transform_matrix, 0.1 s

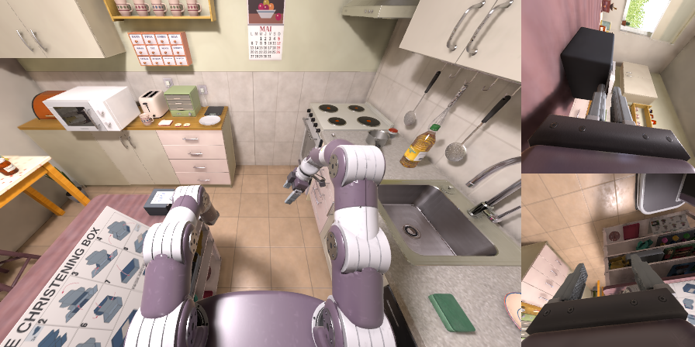R 530 -125 1040, 2 38 -92, -100 4 -1, 80. L 562 424 958, 44 90 0, 0 0 100, 15. Base. Camera 27 0 1643, 72 0 -69, -1 -100 0
right matrix: -0.031 -0.999 0.020 0.530 -0.924 0.036 0.381 -0.125 -0.381 -0.007 -0.924 1.040; gripper: 0.080
left matrix: -0.898 0.001 0.440 0.562 0.440 0.000 0.898 0.424 0.001 1.000 0.000 0.958; gripper: 0.015
base: 0.000 0.000 0.000

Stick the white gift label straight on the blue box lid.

right matrix: -0.031 -0.999 0.019 0.530 -0.924 0.036 0.381 -0.125 -0.382 -0.006 -0.924 1.040
left matrix: -0.898 -0.001 0.439 0.562 0.439 0.000 0.898 0.425 -0.001 1.000 0.000 0.958; gripper: 0.000
